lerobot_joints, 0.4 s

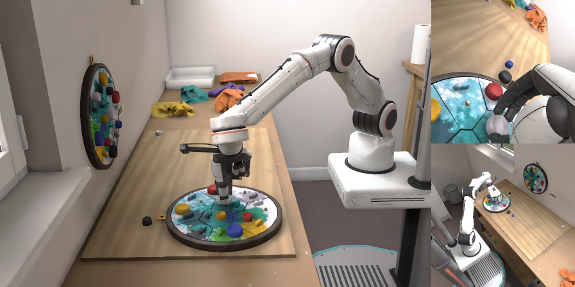R joints -43 40 73 -67 117 98, 563 300 66, 1 -3 -100, 0 -100 3, 30, tips 21 41 176, 34 92 178, 8 93 177, -15 61 79, -32 60 72. Torso joints 406. Base. Camera 521 1427 679, 5 -93 -37, -100 -4 -4
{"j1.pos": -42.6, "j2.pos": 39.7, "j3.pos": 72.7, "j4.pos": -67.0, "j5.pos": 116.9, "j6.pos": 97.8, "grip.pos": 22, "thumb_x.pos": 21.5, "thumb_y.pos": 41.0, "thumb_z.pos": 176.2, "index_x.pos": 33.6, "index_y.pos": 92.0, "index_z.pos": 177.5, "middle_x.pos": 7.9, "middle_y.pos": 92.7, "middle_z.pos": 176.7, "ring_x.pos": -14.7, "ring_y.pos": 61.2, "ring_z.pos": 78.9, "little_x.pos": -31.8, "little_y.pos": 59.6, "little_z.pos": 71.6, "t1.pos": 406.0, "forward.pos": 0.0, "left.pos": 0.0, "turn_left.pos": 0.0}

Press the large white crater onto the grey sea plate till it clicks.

{"j1.pos": -42.6, "j2.pos": 41.2, "j3.pos": 73.5, "j4.pos": -65.3, "j5.pos": 114.0, "j6.pos": 100.2, "grip.pos": 11, "thumb_x.pos": 23.4, "thumb_y.pos": 64.8, "thumb_z.pos": 169.2, "index_x.pos": 32.6, "index_y.pos": 81.8, "index_z.pos": 174.4, "middle_x.pos": 8.8, "middle_y.pos": 81.7, "middle_z.pos": 173.1, "ring_x.pos": -14.7, "ring_y.pos": 61.3, "ring_z.pos": 79.9, "little_x.pos": -30.5, "little_y.pos": 58.7, "little_z.pos": 72.6, "t1.pos": 404.8, "forward.pos": 0.0, "left.pos": 0.2, "turn_left.pos": 0.0}
